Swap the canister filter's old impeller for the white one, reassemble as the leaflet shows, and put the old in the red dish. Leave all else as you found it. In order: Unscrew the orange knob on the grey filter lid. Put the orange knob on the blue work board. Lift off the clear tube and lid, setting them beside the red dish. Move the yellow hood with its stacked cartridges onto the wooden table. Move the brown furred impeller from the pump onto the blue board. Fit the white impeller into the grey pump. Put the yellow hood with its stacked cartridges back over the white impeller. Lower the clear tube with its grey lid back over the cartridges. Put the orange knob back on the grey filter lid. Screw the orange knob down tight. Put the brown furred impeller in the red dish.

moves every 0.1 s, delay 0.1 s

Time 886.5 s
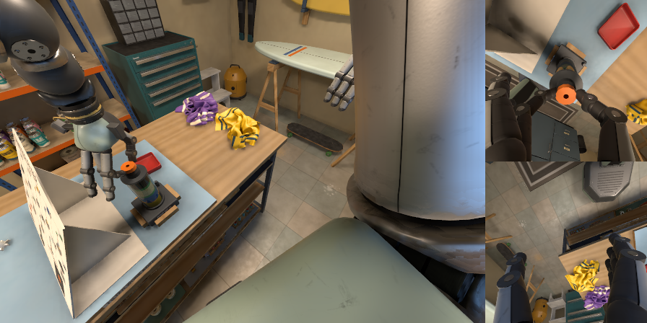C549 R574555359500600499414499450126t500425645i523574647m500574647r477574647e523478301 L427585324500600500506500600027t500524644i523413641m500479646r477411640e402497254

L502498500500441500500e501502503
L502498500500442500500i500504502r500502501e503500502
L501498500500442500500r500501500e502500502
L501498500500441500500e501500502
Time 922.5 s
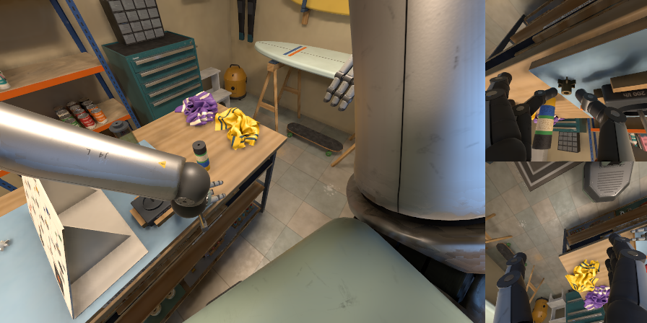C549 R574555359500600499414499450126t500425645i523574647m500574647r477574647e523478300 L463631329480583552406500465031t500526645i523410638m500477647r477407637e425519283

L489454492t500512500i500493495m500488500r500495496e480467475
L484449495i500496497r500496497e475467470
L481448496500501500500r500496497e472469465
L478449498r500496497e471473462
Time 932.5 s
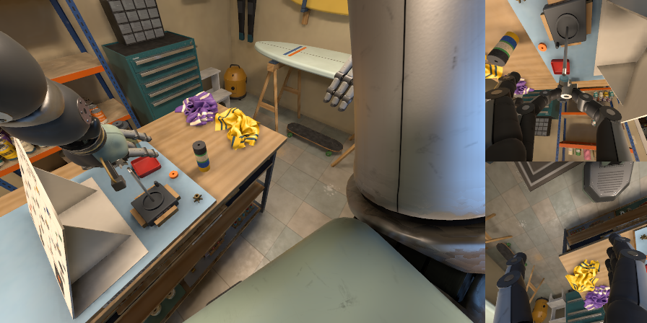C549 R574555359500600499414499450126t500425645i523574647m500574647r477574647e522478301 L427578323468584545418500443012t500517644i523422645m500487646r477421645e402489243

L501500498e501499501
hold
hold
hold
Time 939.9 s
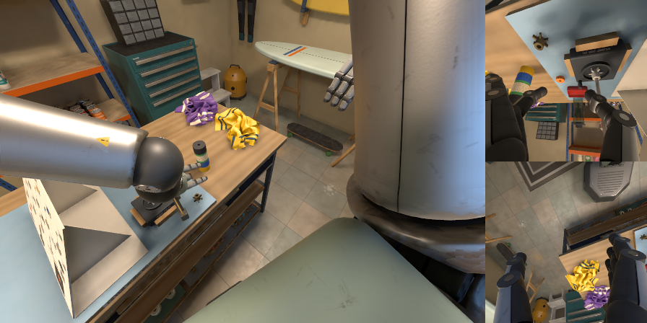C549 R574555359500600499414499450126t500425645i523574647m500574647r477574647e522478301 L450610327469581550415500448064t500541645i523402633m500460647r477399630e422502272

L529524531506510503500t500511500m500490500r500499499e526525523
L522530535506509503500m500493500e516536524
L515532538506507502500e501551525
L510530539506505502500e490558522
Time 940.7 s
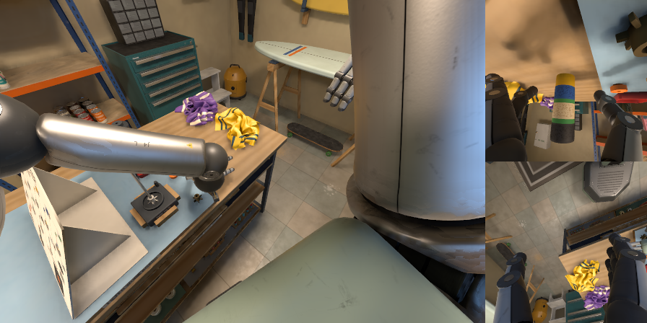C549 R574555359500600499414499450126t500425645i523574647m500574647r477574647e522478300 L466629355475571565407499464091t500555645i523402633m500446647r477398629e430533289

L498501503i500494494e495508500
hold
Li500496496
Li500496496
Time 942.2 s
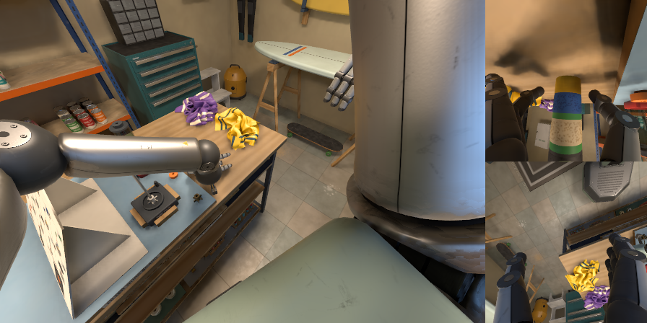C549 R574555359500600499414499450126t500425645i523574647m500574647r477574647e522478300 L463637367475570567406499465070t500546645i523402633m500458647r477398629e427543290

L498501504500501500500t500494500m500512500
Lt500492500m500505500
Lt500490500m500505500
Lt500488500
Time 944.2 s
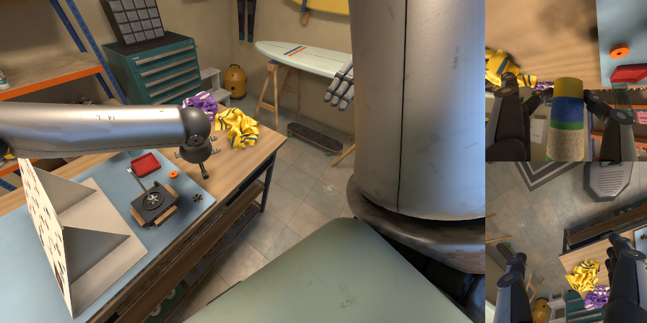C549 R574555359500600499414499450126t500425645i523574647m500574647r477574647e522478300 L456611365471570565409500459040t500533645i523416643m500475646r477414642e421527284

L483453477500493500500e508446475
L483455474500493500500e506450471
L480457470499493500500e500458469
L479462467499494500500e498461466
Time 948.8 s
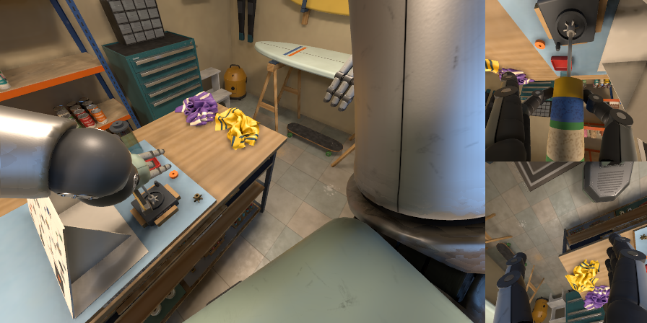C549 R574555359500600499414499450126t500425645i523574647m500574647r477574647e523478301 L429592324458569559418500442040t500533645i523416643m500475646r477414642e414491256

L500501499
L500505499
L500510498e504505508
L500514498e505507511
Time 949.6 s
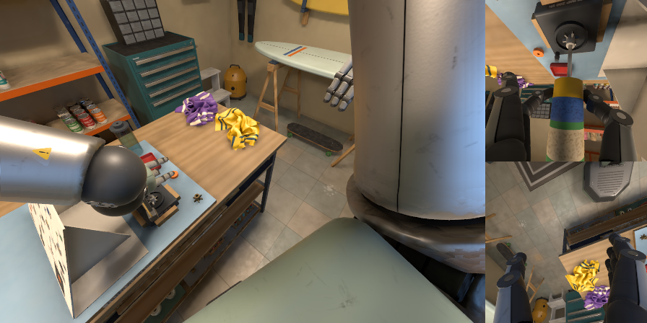C549 R574555359500600499414499450126t500425645i523574647m500574647r477574647e523478301 L429601324458569559418500442040t500533645i523416643m500475646r477414642e416495262

L500516498
L499515498
L499511498
L500506498
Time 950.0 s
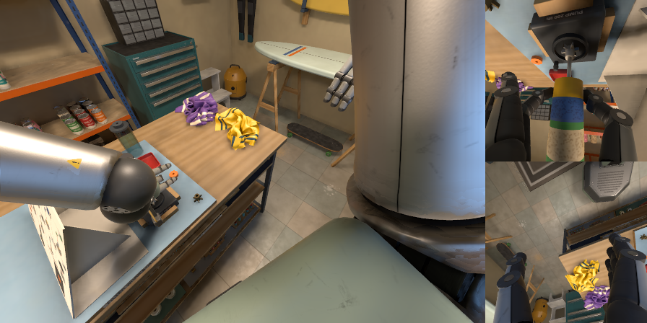C549 R574555359500600499414499450126t500425645i523574647m500574647r477574647e523478301 L429608324458569559418500442040t500533645i523416643m500475646r477414642e417499267

L500502499
hold
L500499498
hold
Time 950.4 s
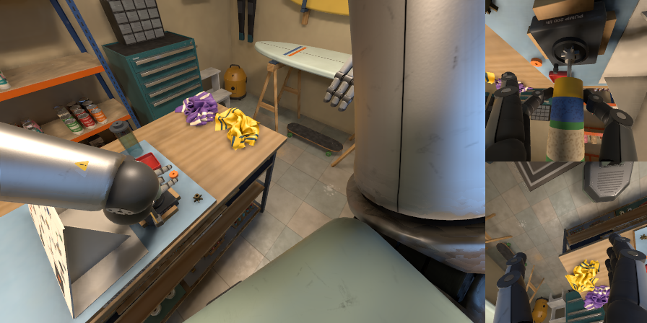C549 R574555359500600499414499450126t500425645i523574647m500574647r477574647e523478301 L429610324458569559418500442040t500533645i523416643m500475646r477414642e417501269

L500500498
L500503498
L500507499
L500515499
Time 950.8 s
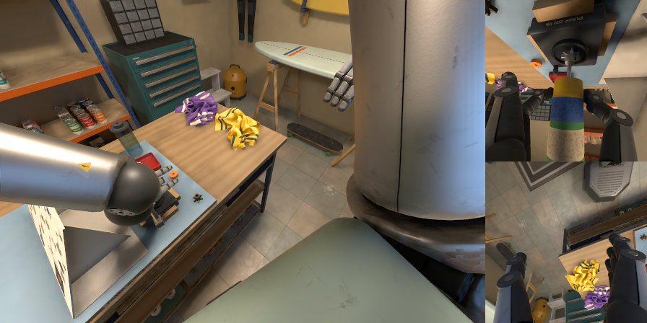C549 R574555359500600499414499450126t500425645i523574647m500574647r477574647e523478301 L429611324458569559418500442040t500533645i523416643m500475646r477414642e417501269

L500523499e506517515
L499525499
L500522498
L500517498
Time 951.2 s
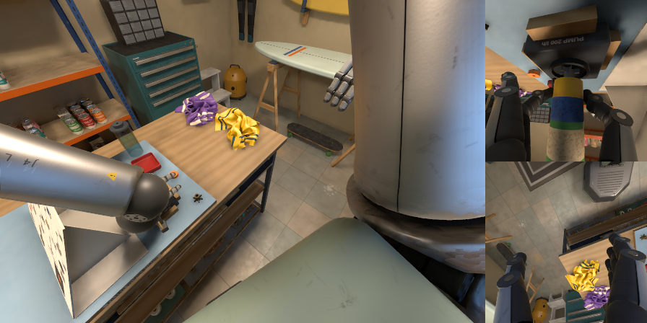C549 R574555359500600499414499450126t500425645i523574647m500574647r477574647e522478301 L429621324458569559418499442040t500533645i523416643m500475646r477414642e419508275

L500511499
L499506498
L499503498
L500501499
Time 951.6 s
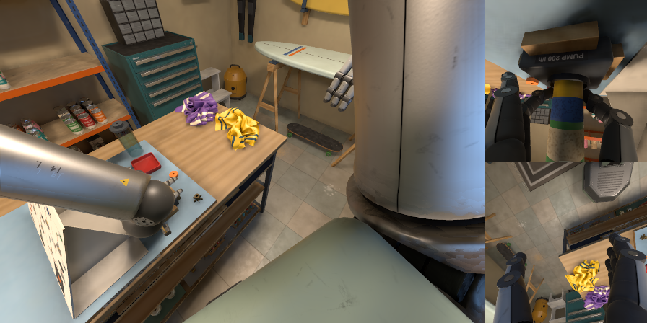C549 R574555359500600499414499450126t500425645i523574647m500574647r477574647e523478301 L429625324458569559418500442040t500533645i523416643m500475646r477414642e420513278

hold
L500500499
hold
Lt500486497i500496498m500523492
L500501499t500495499i500499499m500508498
Lt500501500i500501500m500500501
L500500499500501500500i500501501m500499500
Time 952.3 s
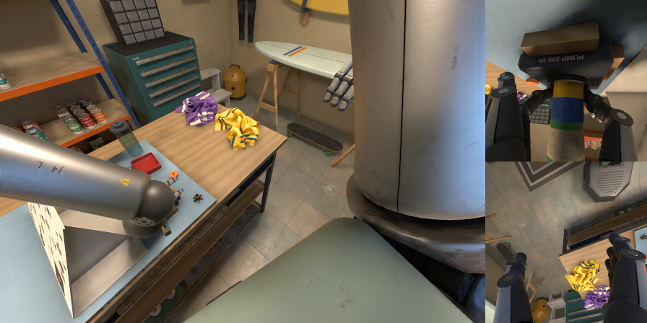C549 R574555359500600499414499450126t500425645i523574647m500574647r477574647e523478301 L429626324458569559418500442041t500534645i523415642m500475646r477414642e420513278

Li500503502m500499500
L499500499500501500500t500501500
L500500498t500503500i500497498m500496500r500497498
L502498495500499500500t500507500i500490494m500489500r500493495
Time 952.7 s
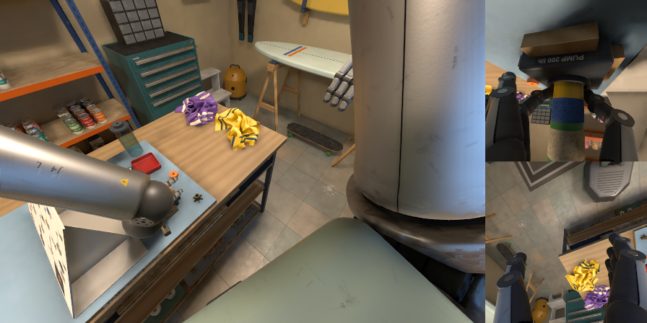C549 R574555359500600499414499450126t500425645i523574647m500574647r477574647e523478301 L429626324459569559418499443044t500535645i523417644m500473647r477414642e420513278

L505496491t500510500m500483500r500491494
L507495489t500511500i500490493m500481499r500491493
L507492489t500512500i500492494m500487500r500491493
L502485496t500512500i500492494m500490500r500496496e502488493
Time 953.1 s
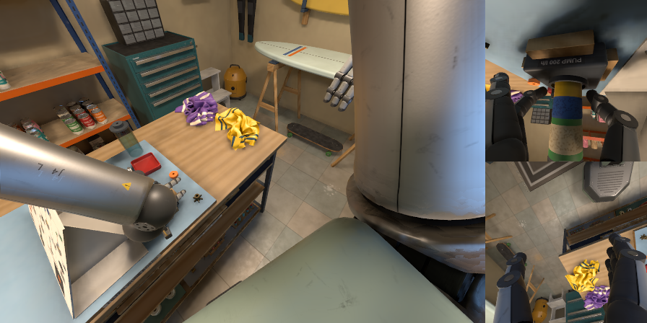C549 R574555359500600499414499450126t500425645i523574647m500574647r477574647e523478301 L431624321458569559418499443067t500544645i523408638m500459647r477405636e422512278

L495477505t500512500i500493494m500491500e491482485
L489467514t500512500i500495495m500490500r500496497e478477475
L485459520t500512500i500497497m500490500r500497497e472475468
L482455524500501500500t500507500i500496496e472477466
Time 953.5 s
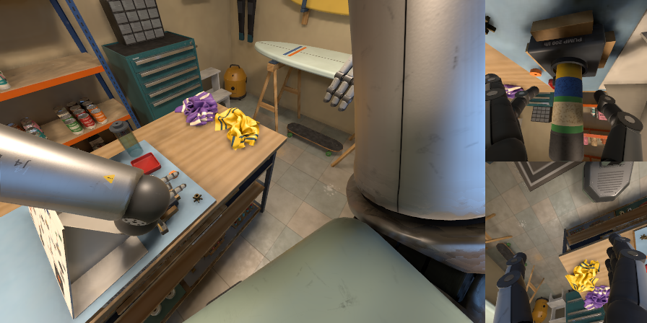C549 R574555359499600499414499450126t500425645i523574647m500574647r477574647e522478301 L429615323458569559418499443093t500557645i523401632m500447647r477404635e419505272

L482455526t500503500i500498498r500496497e476481469
L480456529t500499500r500497497e479486472
L478459530e483491477
L476462532r500496497e487495483
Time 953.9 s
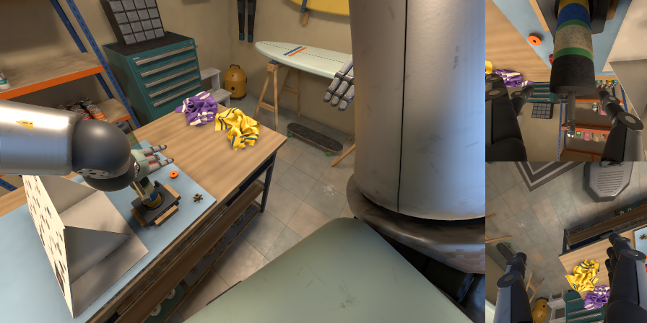C549 R574555359500600499414499450126t500425645i523574647m500574647r477574647e523478301 L421596335459570559418499443105t500562645i523402634m500440647r477403634e409496259

L474466534500500499500i500497498r500496497e490498490
L471475536e492504498
L470484538i500496497r500496496e488515506
L471500536i500496496r500496496e485526514
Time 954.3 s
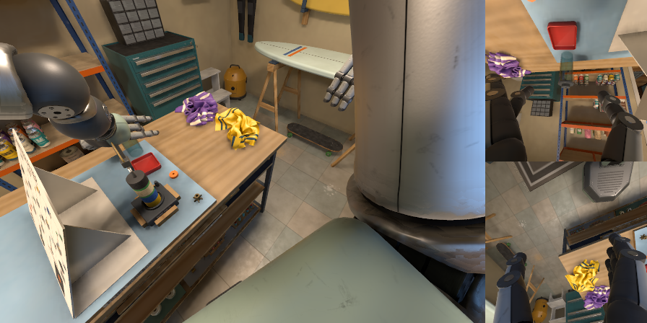C549 R574555359500600499414499450126t500425645i523574647m500574647r477574647e523478301 L412583348459570558418500443104t500562645i523402633m500440647r477402633e405495254

L473514533501501500500r500497497e488527517
L475529530501502500500i500497497e491530519
L479539526501503500500i500498498e487539520
L483545522501503500500e487542519
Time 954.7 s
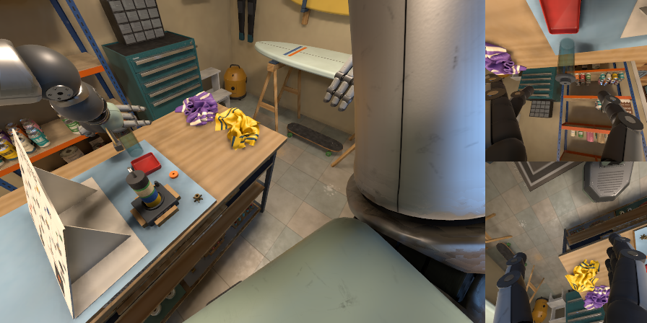C549 R574555359500600499414499450126t500425645i523574647m500574647r477574647e523478301 L398587365460571559417500444104t500562645i523401632m500440647r477398629e400506260

L486546518501503500500e488542516
L489541515501504500500e489540512
L491532512i500497498
L493519508501502500500
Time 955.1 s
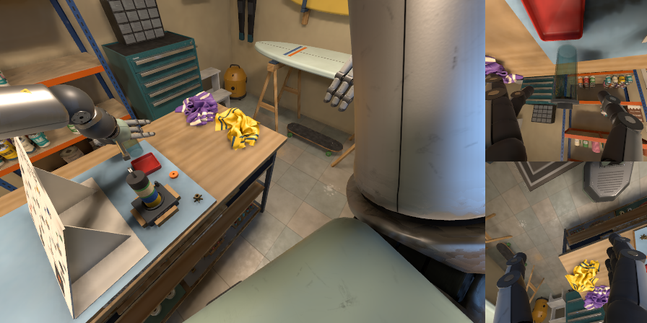C549 R574555359500600499414499450126t500425645i523574647m500574647r477574647e523478301 L391607374463571560415500448104t500562645i523402633m500440647r477398629e395523266

L497509505i500496496
L499503501
hold
hold
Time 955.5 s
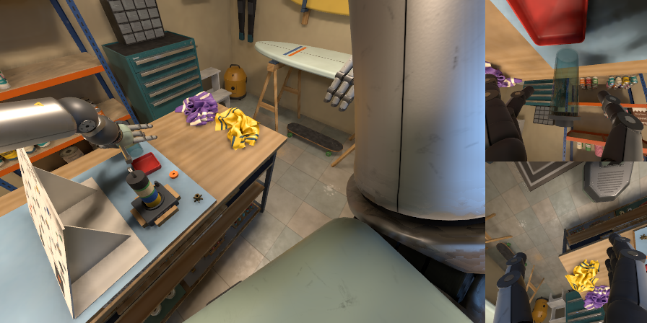C549 R574555359500600499414499450126t500425645i523574647m500574647r477574647e523478300 L389612377464570561414500450104t500562645i523399630m500440647r477398629e394528268

hold
hold
L498500504t500497500m500503500
L495502509t500493500m500507500
L494504514t500490500m500510500
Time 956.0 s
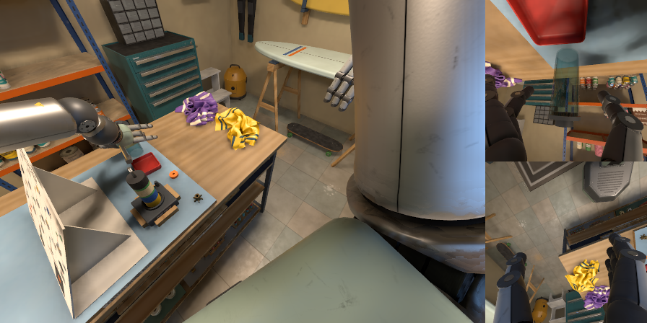C549 R574555359500600499414499450126t500425645i523574647m500574647r477574647e523478301 L389612377464570562414500450104t500562645i523398629m500440647r477398629e394528269

L493504516t500490500m500511500
L493503515t500492500m500511500e506517510
L493501512t500494500m500512500e504516508
L495501506500501501500t500495500m500512500e503511506
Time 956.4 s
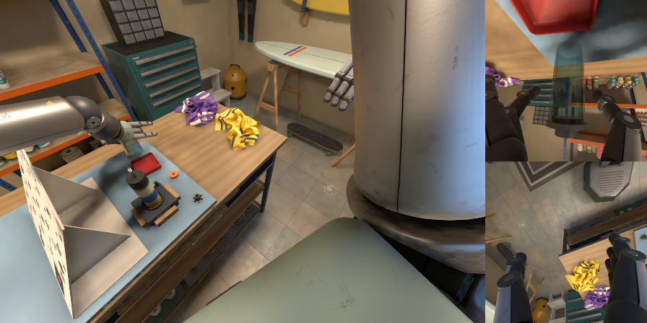C549 R574555359500600499414499450126t500425645i523574647m500574647r477574647e523478300 L385614385464570561414500450081t500551645i523398629m500453647r477398629e397533272

L497500503t500493500m500512500
Lt500492500m500505500
Lt500491500m500505500
Lt500492500
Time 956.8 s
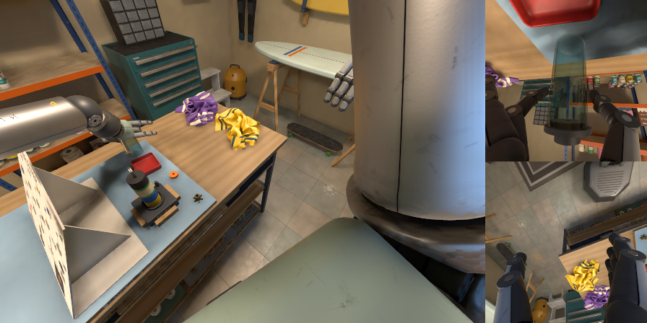C549 R574555359500600499414499450126t500425645i523574647m500574647r477574647e523478301 L384615387464570562413499450062t500545645i523398629m500465647r477398629e398536274

L500499499500499500500
L500499499t500497499i500501501m500506499r500501501
Lt500492499i500504503m500516497r500505504
Lt500487497i500506505m500524493r500506505
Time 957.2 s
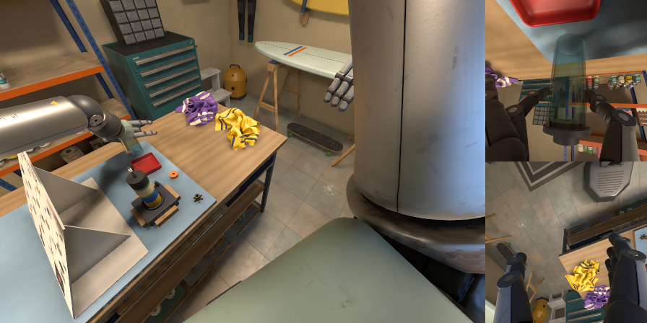C549 R574555359500600499414499450126t500425645i523574647m500574647r477574647e523478301 L384615387464570561414499450056t500540645i523398629m500466647r477398629e398536274

Lt500486498i500506505r500506505
L500497498t500483497i500506505m500524493r500506505
L500492498i500506505r500507505
L500484497i500507504r500507505
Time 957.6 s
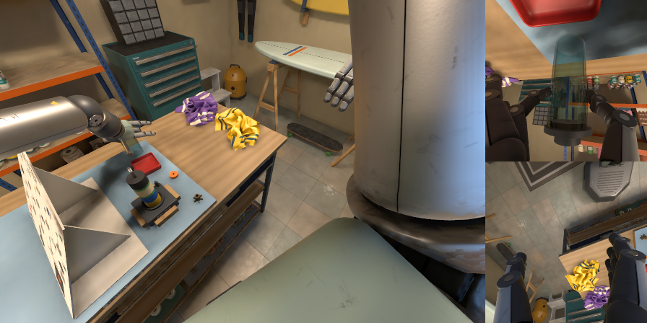C549 R574555359500600499414499450126t500425645i523574647m500574647r477574647e523478300 L384615387464570561414499450053t500540645i523403634m500469646r477404634e398536274

L503473493i500507504r500507504
L507463487500499500500i500507504r500507504
L513458479500498500500i500507504r500507504e497472487
L517457472500498500500i500506504r500507504e496470484
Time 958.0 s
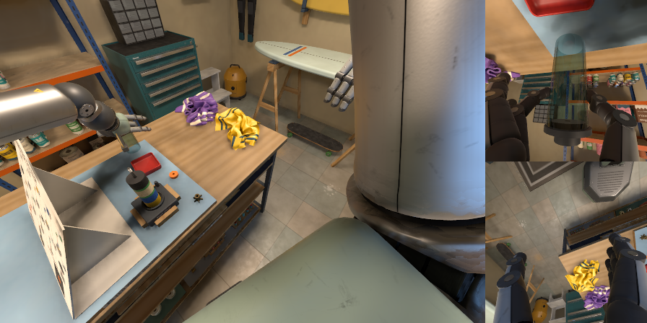C549 R574555359500600499414499450126t500425645i523574647m500574647r477574647e523478300 L385605385463570561414499449053t500540645i523412640m500469646r477413641e397530271

L519458468500498500500i500506503r500506503e496471482
L520459468500498499500i500506503e497472482
L521461468e499474483
L521461467499498500500r500502501e502475484
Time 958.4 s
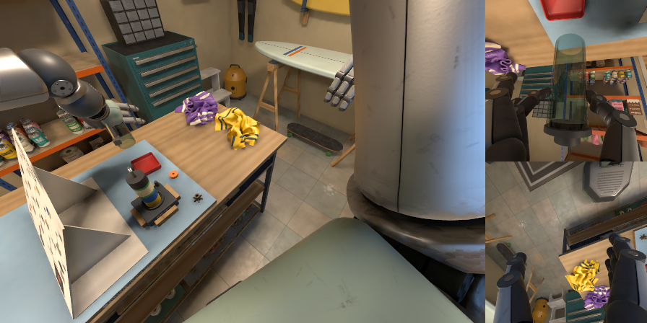C549 R574555359500600499414499450126t500425645i523574647m500574647r477574647e523478301 L393587373462570561415500447053t500540645i523420644m500469646r477420644e394516263

L522463466499498500500e504476485
L524463465500498500500e505475484
L525465464500498500500e508475484
L526467464499498500500e516467481
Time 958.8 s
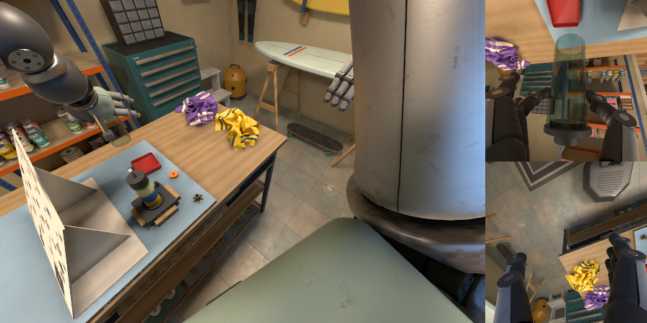C549 R574555359500600499414499450126t500425645i523574647m500574647r477574647e523478301 L403571359461570560416500445053t500540645i523422645m500469646r477422645e395505254

L528471462e522461477
L529477459499498500500e524461474
L530484457e522468474
L530490456e518476477
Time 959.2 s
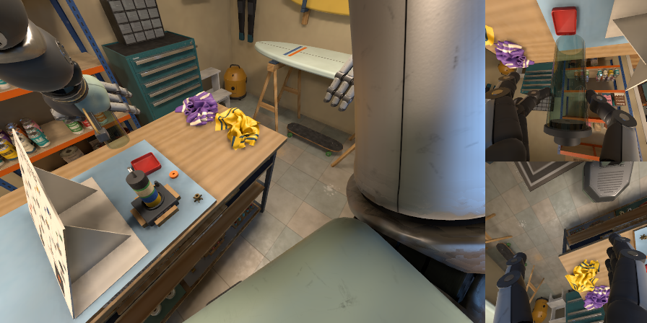C549 R574555359500600499414499450126t500425645i523574647m500574647r477574647e523478301 L415559343460570559418500443053t500540645i523422645m500469646r477422645e402490244

L527498459e518479479
L523505464499499499500e517483484
L515511475e511491495
L508514487e504499504
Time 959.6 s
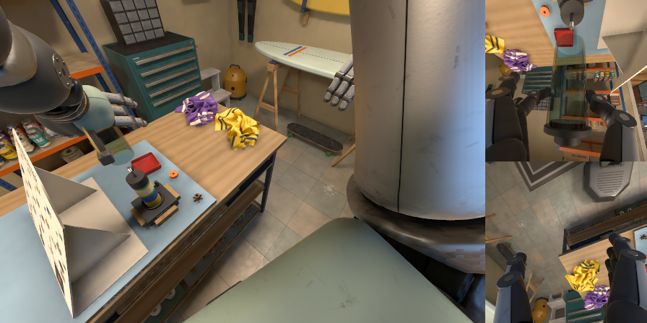C549 R574555359500600499414499450126t500425645i523574647m500574647r477574647e523478301 L426557328459570558418500443053t500540645i523422645m500469646r477422645e410480235

L503520495e501504511
L501524498e500507514
L500520498e500506513
L500511498
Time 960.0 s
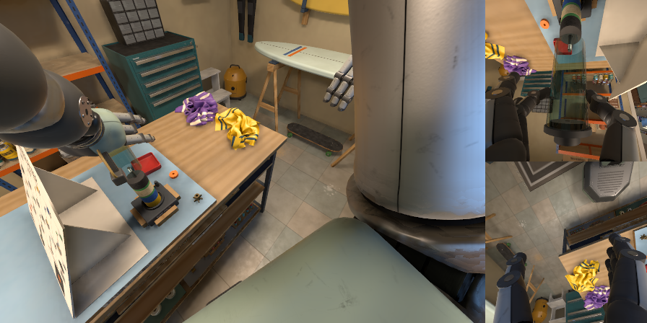C549 R574555359500600499414499450126t500425645i523574647m500574647r477574647e523478301 L429566323459571558418500442053t500540645i523422645m500469646r477422645e412481238

L500504498
hold
hold
hold
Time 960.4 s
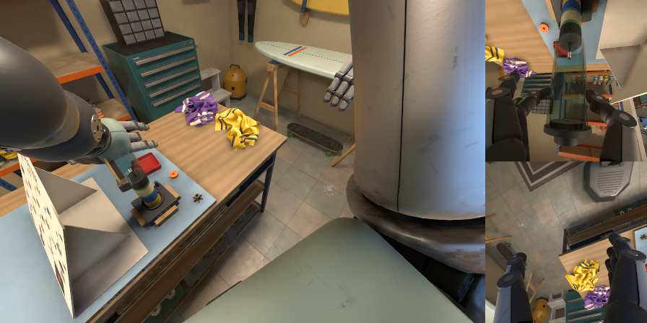C549 R574555359500600499414499450126t500425645i523574647m500574647r477574647e523478301 L429570323459571558418500442053t500540645i523422645m500469646r477422645e411482240

L501502499501500501500
L501504499
L501505499
L500506499
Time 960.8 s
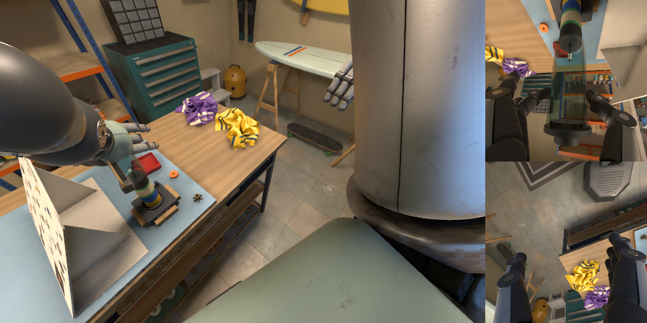C549 R574555359500600499414499450126t500425645i523574647m500574647r477574647e523478301 L429571324459570558418500442053t500540645i523422645m500469646r477422645e412482241

L500508498
L500511498
L500516499
L500520499
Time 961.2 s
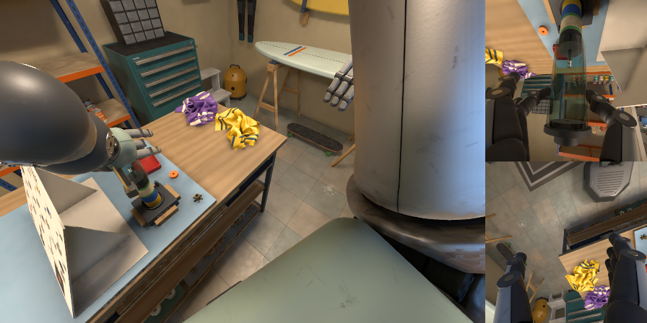C549 R574555359500600499414499450126t500425645i523574647m500574647r477574647e523478301 L429576324459570558418500442053t500540645i523422645m500469646r477422645e412483244

L500525499e505509518
L500527499
L500526498
L500523498
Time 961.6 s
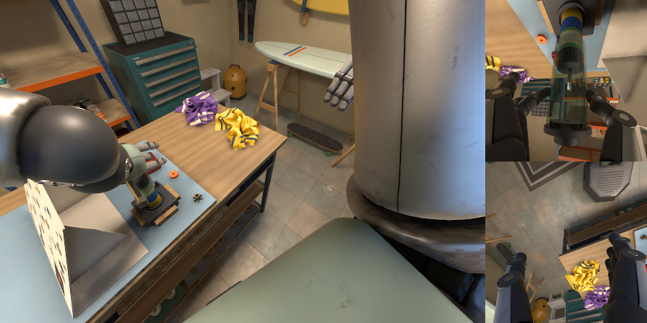C549 R574555359500600499414499450126t500425645i523574647m500574647r477574647e523478301 L429587324459570558418499442053t500540645i523422645m500469646r477422645e414487251

L499519498
L499514498
L500506498
hold
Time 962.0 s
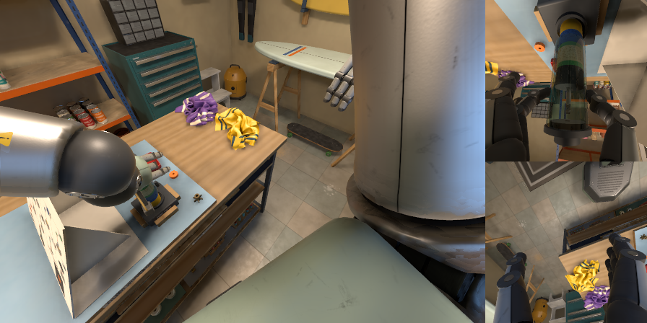C549 R574555359500600499414499450126t500425645i523574647m500574647r477574647e523478301 L429595324459570558418500442053t500540645i523422645m500469646r477422645e414491258

hold
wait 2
L500500499
L500502499
L500504498500500501500
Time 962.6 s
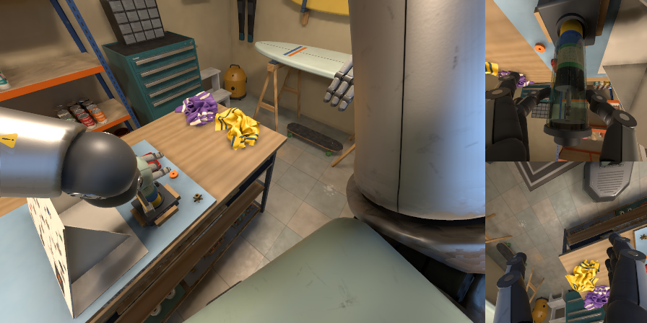C549 R574555359500600499414499450126t500425645i523574647m500574647r477574647e523478301 L429595324459570558418500442053t500540645i523422645m500469646r477422645e414492258

L500504498
L500504498
L500504499
hold
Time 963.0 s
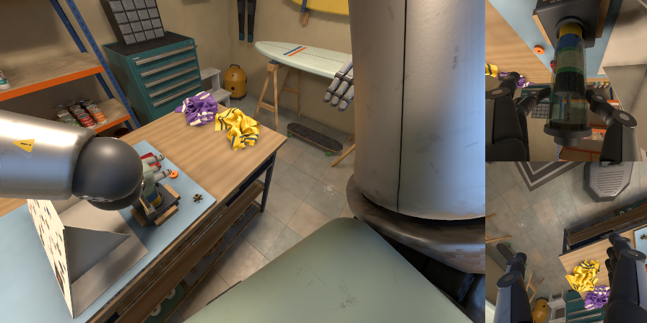C549 R574555359500600499414499450126t500425645i523574647m500574647r477574647e523478301 L429597324458570558418499442053t500540645i523422645m500469646r477422645e415493260

L500500498
hold
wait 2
L499501499
L499503499
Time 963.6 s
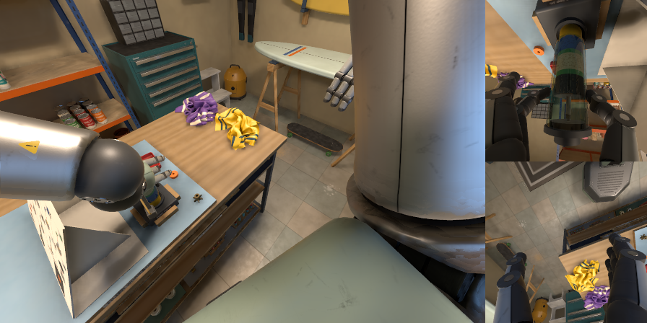C549 R574555359500600499414499450126t500425645i523574647m500574647r477574647e523478301 L429598324458570558418499442053t500540645i523422645m500469646r477422645e415493261

L499505498
L500506498e503503505
L500507498e504504506
L500507498e502505506
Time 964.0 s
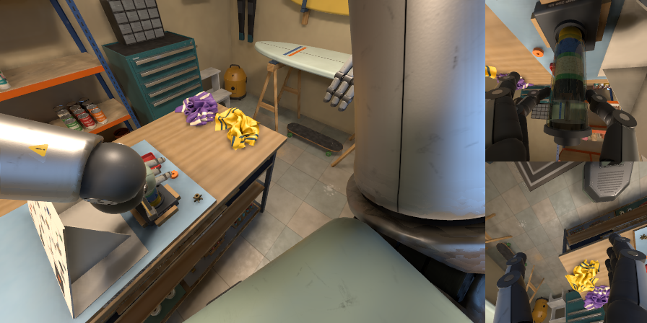C549 R574555359500600499414499450126t500425645i523574647m500574647r477574647e523478301 L429600324458570558418499442053t500540645i523422645m500469646r477422645e416495262

L500506498e500505505
L500505499e500504504
hold
hold
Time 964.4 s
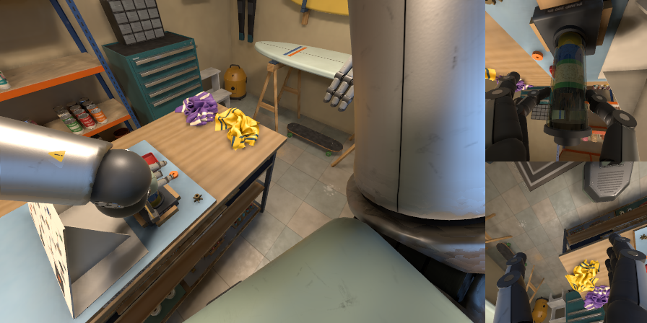C549 R574555359500600499414499450126t500425645i523574647m500574647r477574647e523478301 L429603324458570558418499442053t500540645i523422645m500469646r477422645e417496264

hold
hold
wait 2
L499500498
L499501498
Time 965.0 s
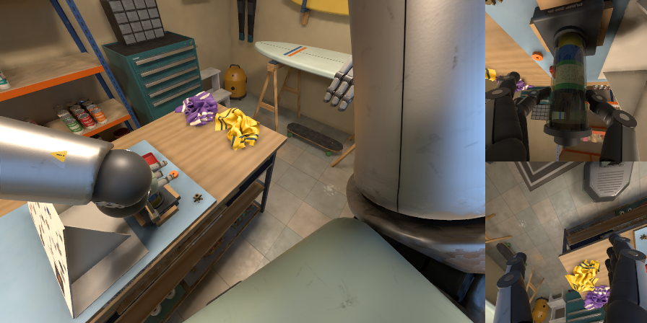C549 R574555359500600499414499450126t500425645i523574647m500574647r477574647e523478301 L429604324458570558418499442053t500540645i523422645m500469646r477422645e417496265

L500503498
L500504498
L500505498
L500499499
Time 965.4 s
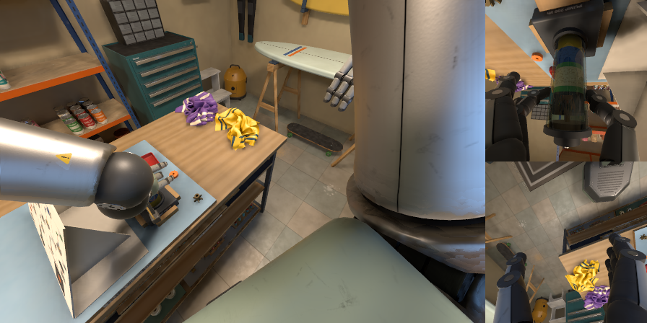C549 R574555359500600499414499450126t500425645i523574647m500574647r477574647e522478301 L429605324458569558418499442053t500539645i523422645m500469646r477422645e417497266

L499498499
hold
hold
hold
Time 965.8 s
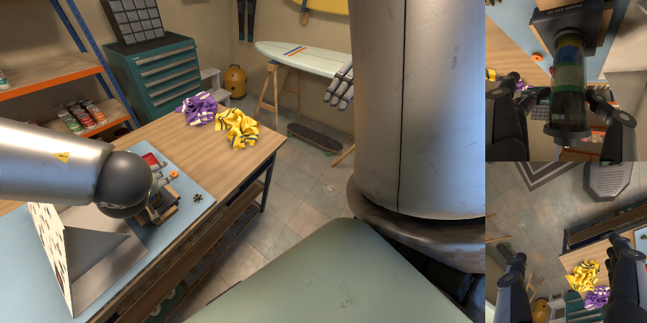C549 R574555359500600499414499450126t500425645i523574647m500574647r477574647e523478301 L429604324458570558418499442053t500539645i523422645m500469646r477422645e417497265

hold
hold
L501500499
L502500499
L502500499
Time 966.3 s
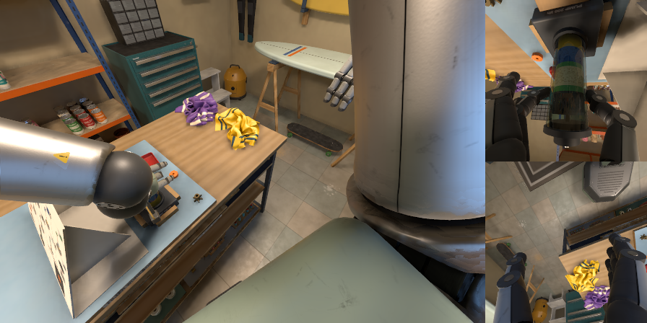C549 R574555359500600499414499450126t500425645i523574647m500574647r477574647e523478301 L429604324458570558418499442053t500539645i523422645m500469646r477422645e417497265

L502499499
L503499499
hold
L502499500
